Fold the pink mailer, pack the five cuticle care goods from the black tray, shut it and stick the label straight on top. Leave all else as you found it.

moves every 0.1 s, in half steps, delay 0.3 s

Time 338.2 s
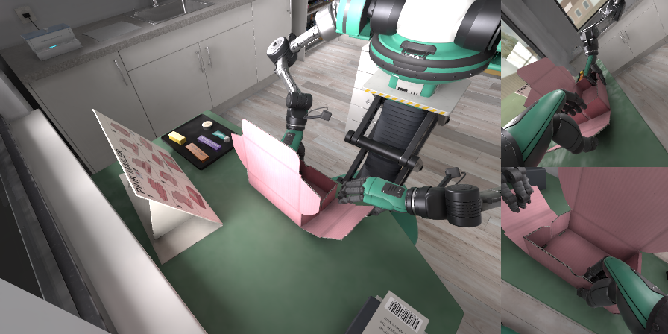C545 R523654395528596491434512426000t516541624i521553625m502551624r488550620l472550609e517602503 L552637350469592524572539442058t516489625i521416626m504416625r487416622l472413610e663598341

L435468563e442498499
L441480557e449500504
L487498512501498501500t499499500e494502503
L540514458503498503500e545504499
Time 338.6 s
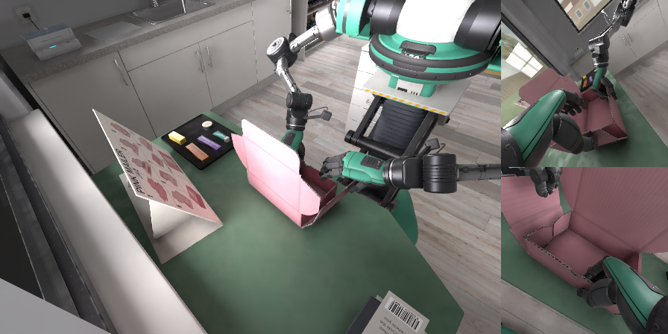C545 R523654395528596491434512426000t516541624i521553625m501551624r488550620l472550609e517603503 L539624362470592524572539442058t516489625i521416626m504416625r487416622l472413610e650596339

R503518503 L574522423504496504500t500500499e575502498
L577520421t501500500
L575520425503498503500t501501500
L575520425
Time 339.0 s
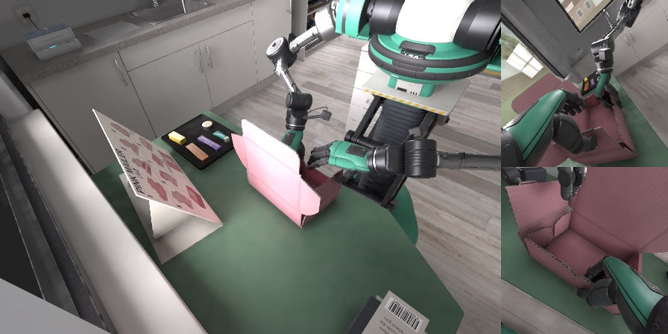C545 R523654395528596491434512426000t516541624i521553625m501551624r488550620l472550609e517602503 L539624361468592524572540443058t514489624i521416626m504416625r487415622l472413610e655596339

L574524423503496503500t500501500
L572528425504494504500
L569546430505490506500e550498513
L559562440508486509500e543506517
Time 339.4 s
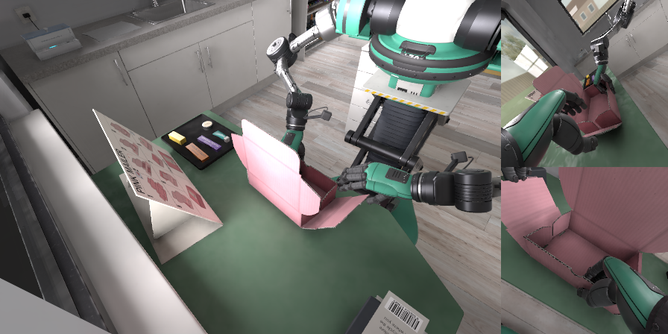C545 R523654395528596491434512426000t516541624i521553625m502551624r488550620l472550609e517602503 L553627348466591525572542445059t515490624i521416626m504416625r487415622l472413610e665596340

L540584460507486510500
L521592481507490510500
L507564493
L500526497
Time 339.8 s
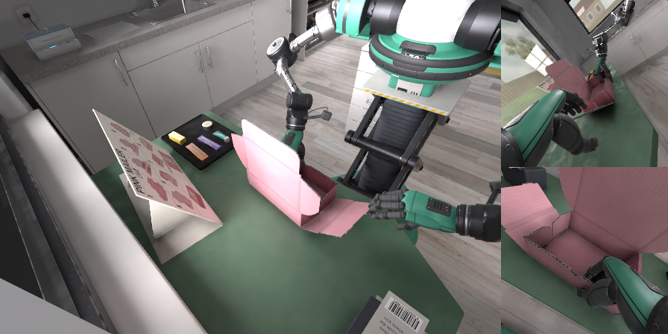C545 R523654395528596491434512426000t516541624i521553625m502551624r488550620l472550609e517602503 L567638333458587527573549453060t515490624i521416626m504416625r487415622l472413610e677598344

hold
hold
hold
L499502499
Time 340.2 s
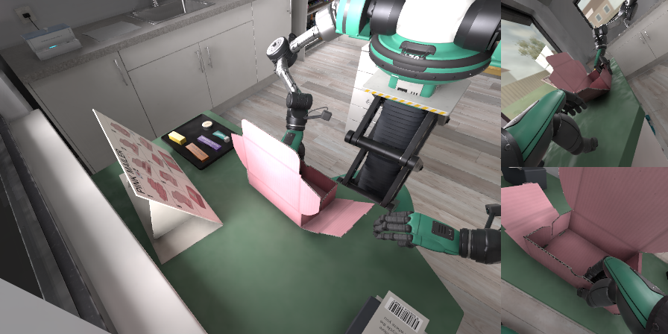C545 R523654395528596491434512426000t516541624i521553625m502551624r488550620l472550609e517602503 L569648331454585527573553457060t515490624i521416626m504416625r487415622l472413610e676602346

L482496501500504500500t500495500i500504500m500505500r500505500l500503500
L450488505499514499500
L432472514499520496500t500495500i500505500m500505500r500505500l500503499
L434454526496522493500t500499500i500501500m500501500r500503500l500504499
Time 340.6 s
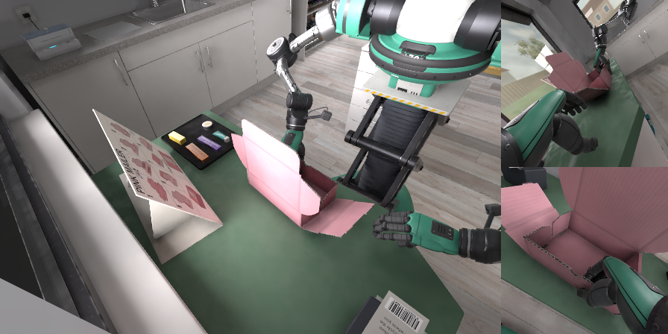C545 R523654395528596491434512426000t516541624i521553625m502551624r488550620l472550609e517602503 L569648331455585527573553456059t515490624i521416626m504416625r487416622l472413610e676602346

L445444535493520493500t501488499i500506499m501503499l500504500e451478477
L450444543492520491500t502475495i500513498m501507498
L450452546495518491500t502468491i500518497m500510498
L444460549495518494500t499510501i500496501m500498501
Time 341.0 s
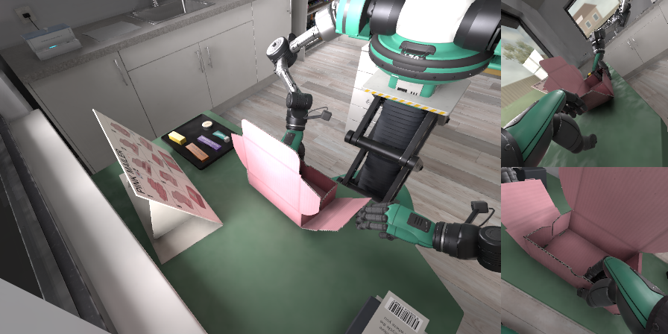C545 R523654395528596491434512426000t516541624i521553625m502551624r488550620l472550609e517602503 L557641335461587531568550446049t515485624i521421626m504422625r487422622l473419609e664602343

L442474549496514496500m500493502
L437484547497510497500m500492502
L440498547497506497500m500495501
L444510552e456502505
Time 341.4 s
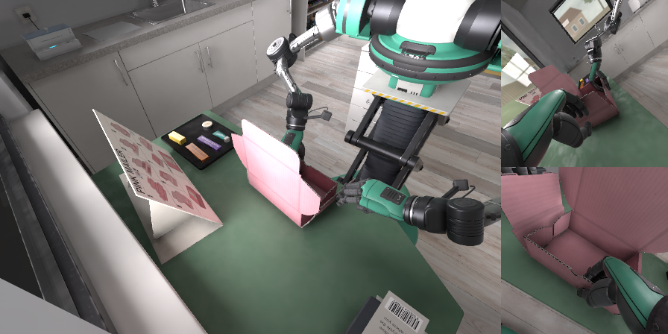C545 R523654395528596491434512426000t516541624i521553625m502551624r488550620l472550609e517602503 L547632345470590531562544435027t516470622i521429625m504427625r487422622l473420610e654599340

L453526552496500496500
L459540547493500493500m499498500
L469540534490500493500m499499500
L481526518
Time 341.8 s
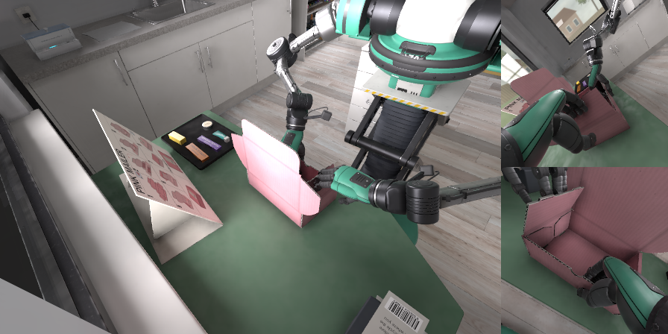C545 R523654395528596491434512426000t516541624i521553625m502551624r488550620l472550609e517603503 L536632356473591531560541432046t515483624i521424626m504422626r487422622l473420610e643599341

L494510503
Li500498500m500501500
hold
Li501498500
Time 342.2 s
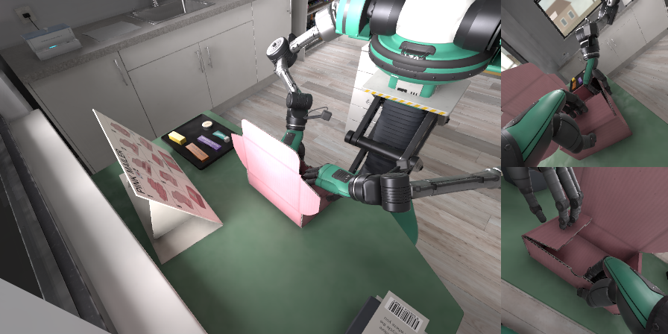C545 R523654395528596491434512426000t516541624i521553625m502551624r488550620l472550609e517603503 L531638361476593526562536430046t515484624i521424625m503421626r487422622l473420610e637600343

L496508498497500497500t500495500i500505500m501505500r500505500l500503500
L492518497493502493500i500505500
L487526495489504488500i500505500m500506500r500505500l500504500
L486528494488504487500t500501501i500504500m500506500r500503500l500504500
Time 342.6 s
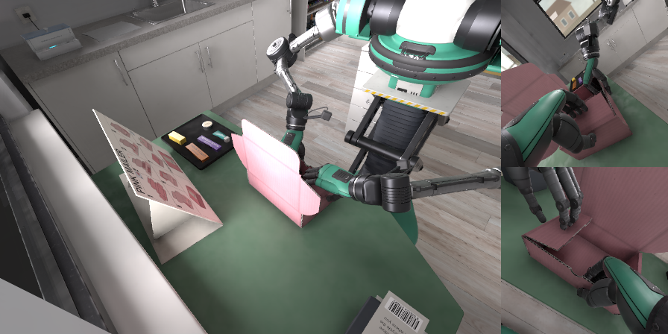C545 R523654395528596491434512426000t516541624i521553625m502551624r488550620l472550609e517603503 L531638361476593526562536430047t515483624i521422625m503421626r487422622l473421610e638600343

L487526495486504488500t500495499i500503499m500502499r500504500l500506500
L492524497488502490500t501480495i499510497m500505498
L496520498488502490500t501486497i500506499m500502499
L496522501486500488500t500492499i500505500m500502500r500502500l500502500
